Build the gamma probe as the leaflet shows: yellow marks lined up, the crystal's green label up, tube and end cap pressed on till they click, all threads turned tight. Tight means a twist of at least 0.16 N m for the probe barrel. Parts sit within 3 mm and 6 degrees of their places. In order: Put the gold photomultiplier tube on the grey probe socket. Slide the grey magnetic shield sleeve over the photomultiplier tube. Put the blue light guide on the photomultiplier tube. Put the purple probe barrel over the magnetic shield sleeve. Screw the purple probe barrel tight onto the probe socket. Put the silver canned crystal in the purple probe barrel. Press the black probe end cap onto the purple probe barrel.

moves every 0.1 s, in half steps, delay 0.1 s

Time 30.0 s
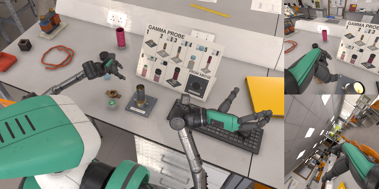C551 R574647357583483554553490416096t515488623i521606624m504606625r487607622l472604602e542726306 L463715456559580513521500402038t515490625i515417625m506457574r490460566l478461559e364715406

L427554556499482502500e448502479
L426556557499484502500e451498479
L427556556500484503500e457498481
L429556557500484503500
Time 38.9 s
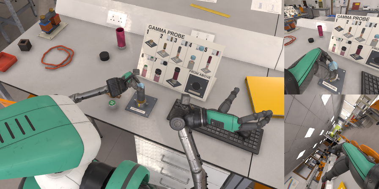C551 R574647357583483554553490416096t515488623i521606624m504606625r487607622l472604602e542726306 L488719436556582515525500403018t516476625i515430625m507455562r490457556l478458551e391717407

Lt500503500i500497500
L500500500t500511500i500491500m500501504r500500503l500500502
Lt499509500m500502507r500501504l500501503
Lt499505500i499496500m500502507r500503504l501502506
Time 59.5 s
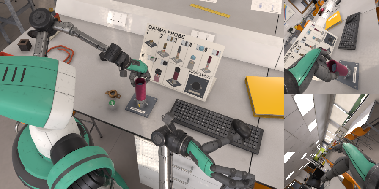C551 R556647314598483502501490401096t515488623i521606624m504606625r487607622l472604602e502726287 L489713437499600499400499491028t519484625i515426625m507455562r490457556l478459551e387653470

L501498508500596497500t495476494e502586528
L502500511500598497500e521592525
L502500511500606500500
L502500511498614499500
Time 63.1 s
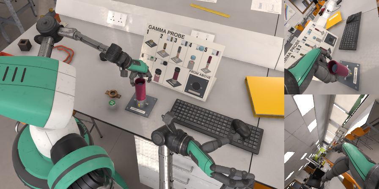C551 R557647314599483502501490401096t515488623i521606624m504606625r487607622l472604602e503726288 L490713437500600500404500473039t515491624i515417626m507457574r490460566l479461559e391661473

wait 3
Lt501498500
L498502499
hold
L500500500
Lt500499500
Lt500501500i500505500
L497500500500502500500
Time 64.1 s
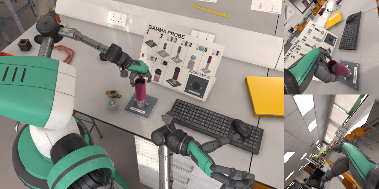C551 R557647314599483502501490401096t515488623i521606624m504606625r487607622l472604602e503726288 L489714437500600500404499473038t515490624i515417626m507457574r490460566l479461559e391661473

L496500502500504500500i500505500e494496498
L497500500500504500500i500505500
L500498500500504500500i500505500
L500498500500506500500i500506500
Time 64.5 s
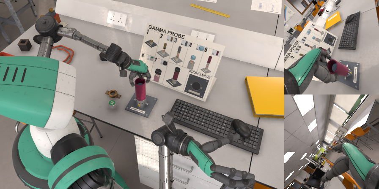C551 R557647314599483502501490401096t515488623i521606624m504606625r487607622l472604602e503726288 L489714437500600500403500475035t515491624i515424626m507457574r490460566l479461559e390661473

L500500500500514500500i500506500
L498500499500524500500t500496500i500504499
L497500500500534500500t500487499i501512497m500500498r500500498l500500498
L497498500500538500500t501477497i503521494m500500497r500500497
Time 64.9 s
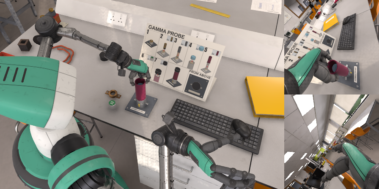C551 R557647314599483502501490401096t515488623i521606624m504606625r487607622l472604602e503726288 L489714437499600500401499487032t515489624i515427625m507457574r490460566l479461559e388663474

L496498499498538499500t501472494i504528491m500500497r500500497l501500497
L497498500498536499500t501473495m500500497r500500497
L497498500500538500500t501472494i505531490m500500497r500500497l501500498
L497498500500538500500m500500497r500500497l500500498
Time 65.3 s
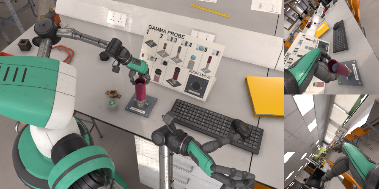C551 R557647314599483502501490401096t515488623i521606624m504606625r487607622l472604602e503726288 L489714437500600499400500510029t516486624i514427625m507457571r490460562l479461556e387665474

L497498500500538500500i505530491m500500497r500500497l500500498e499504502
L496498499500538500500
L496498499500538500500m500500497r500499497l500499498
L496500499500538500500
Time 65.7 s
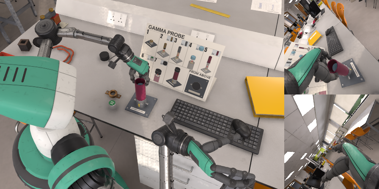C551 R557647314599483502501490401096t515488623i521606624m504606625r487607622l472604602e503726288 L489714437500600500408500538029t515485624i517427626m507457567r490460559l479461554e388667475

L494500501500538500500
L496500502500538500500i502531490m500499498r499499499l500499499
L496500502500538500500
L496500502500538500500t504474495r500499499l500499499
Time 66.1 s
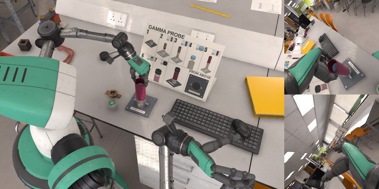C551 R557647314599483502501490401096t515488623i521606624m504606625r487607622l472604602e503726288 L489714437500600499421500561029t515485624i517426626m507456564r490459557l478459552e390669475

L495500504502538501500
L495500504500538503500e526502499
L495500504500538503500m500499500r500499499
L493500502500538500500
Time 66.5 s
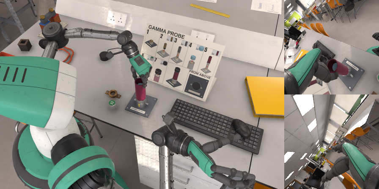C551 R557648314599483502501490401096t515488623i521606624m504606625r487607622l472604602e503726288 L489714437500600500436500577029t516484624i517426626m507456563r490458556l478458551e394671475

L492500504500538500500
L494500505502538501500
L494500505502538501500
L494500505502538501500e532498494
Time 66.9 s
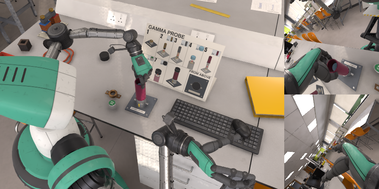C551 R557648314599483502501490401096t515488623i521606624m504606625r487607622l472604602e502726287 L489713437500600499458501591029t515484624i517425626m507455563r490457556l478458551e399672475

L494500505500532503500t504475494e528494493
L495500506500522503500
L495500506502516501500
L494500505502514501500
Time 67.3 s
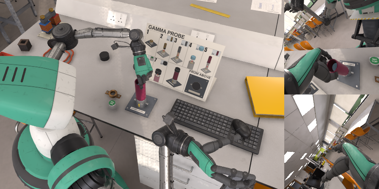C551 R557647314599483502501490401096t515488623i521606624m504606625r487607622l472604602e502726287 L489713437500600499479501598029t516484624i517425626m507455563r490457556l478458551e405671473

L494500505502512501500
L494500508502512501500
L494500508502518501500t505475495
L492500507502526501500
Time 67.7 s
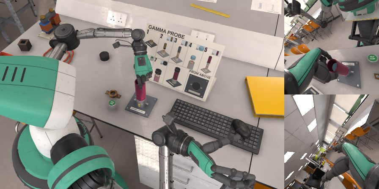C551 R557648314599483502501490401096t515488623i521606624m504606625r487607622l472604602e502726287 L489713437500600499488501599029t516484624i517425626m507455563r490457556l478458551e407672473

L494500508502534501500
L494502508502538501500
L494502508502532501500
L494502508502520501500
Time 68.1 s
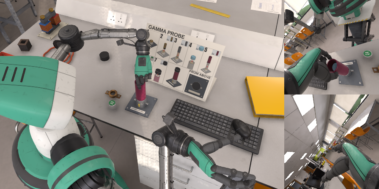C551 R557648314599483502501490401096t515488623i521606624m504606625r487607622l472604602e502726287 L489713437500600499512501599029t516484624i517425626m507455563r490457556l478458551e414673471

L494502508502512501500
L494502508502510501500
L494502508502508501500
L494502508502508501500
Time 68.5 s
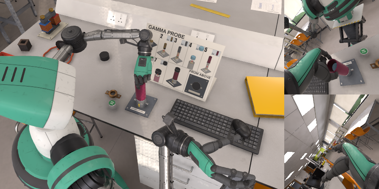C551 R557648314599483502501490401096t515488623i521606624m504606625r487607622l472604602e502726287 L489713437500600499521501598029t516484624i517425626m507455563r490457556l478458551e416673470

L494502508503506502500
hold
hold
L498500503500500500500t506475494
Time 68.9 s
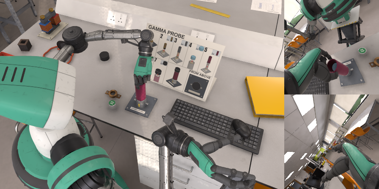C551 R557648314599483502501490401096t515488623i521606624m504606625r487607622l472604602e502726287 L489713437500600499525501597029t516484624i516425626m507455563r490457556l478458551e416673470

hold
hold
hold
L494500508503500502500t504478496i502528492
